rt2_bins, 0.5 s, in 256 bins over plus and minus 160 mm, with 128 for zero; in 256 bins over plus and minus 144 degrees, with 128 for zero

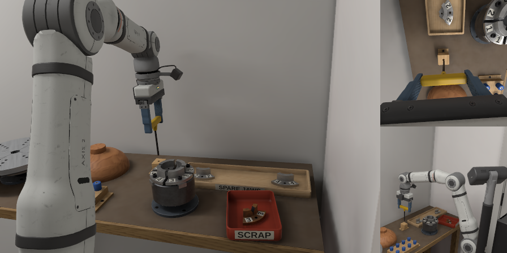R 574 78 161, -1 -1 -100, -100 -8 1, 81. Camera -198 -310 438, 89 32 -32, 31 -95 -8

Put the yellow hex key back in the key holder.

0 129 129 118 128 128 128 89
